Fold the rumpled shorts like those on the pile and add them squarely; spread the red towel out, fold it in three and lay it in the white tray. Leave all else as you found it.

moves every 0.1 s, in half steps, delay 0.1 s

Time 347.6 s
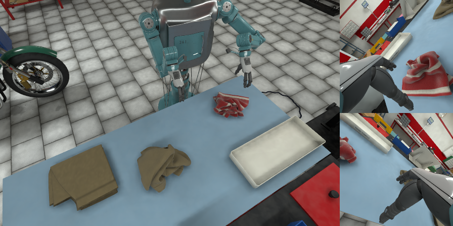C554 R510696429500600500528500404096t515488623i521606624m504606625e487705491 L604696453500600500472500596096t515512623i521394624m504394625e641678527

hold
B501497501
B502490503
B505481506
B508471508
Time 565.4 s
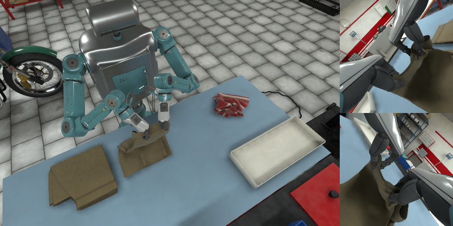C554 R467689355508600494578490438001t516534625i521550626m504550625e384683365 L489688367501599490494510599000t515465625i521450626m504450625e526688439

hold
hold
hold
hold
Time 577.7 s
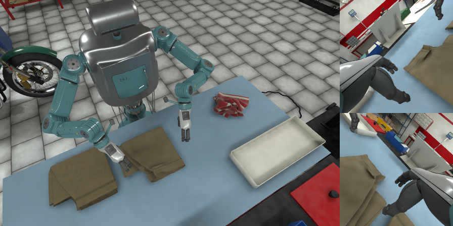C554 R441703331506600505567500426075t515502625i521592626m504592625e359684369 L511703368491600498478500598075t515498625i521408626m504408625e546676453

hold
hold
B499499500
B493493499
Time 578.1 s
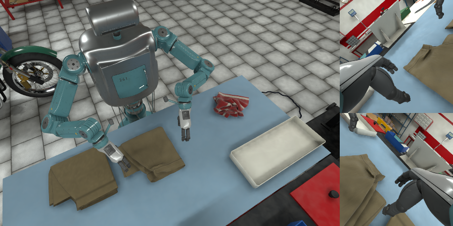C554 R440703331506600506568500426075t515502625i521592626m504592625e358684370 L511703368491600499478499598075t515498625i521408626m504408625e546676453

B483482497
R496500502 B473471496
B468465495
B470466495
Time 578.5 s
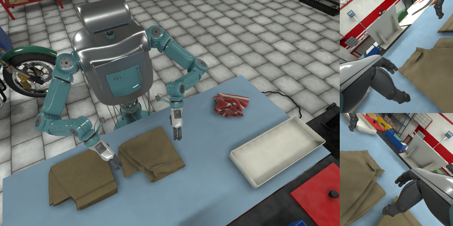C554 R424703334506600506567500426075t515502625i521592626m504592625e343684374 L495703371491600499479499598075t515498625i521408626m504408625e531676456

B477474496
B489487498
hold
hold
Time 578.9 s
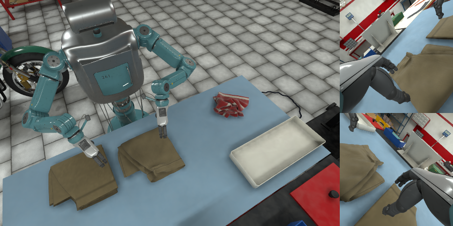C554 R413703337507600505566500425075t515502625i521592626m504592625e332684377 L485703372491600499480499598075t515498625i521408626m504408625e521676457

hold
hold
hold
hold
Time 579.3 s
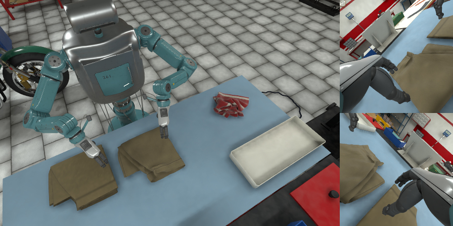C554 R414703336506600505566500425075t515502625i521592626m504592625e333684377 L486703372491600499480499598075t515498625i521408626m504408625e522676457

hold
hold
R507506512498500500500t500501499i500497500m500496500 L496506508498500498500t500498500i500502500m500504500
R516512527494502498500t500502499i500496500m500495500 L493512516496498496500t500497500i500503500m500505500
R523518542492504498500t500503500i500496500 L488518525492496496500
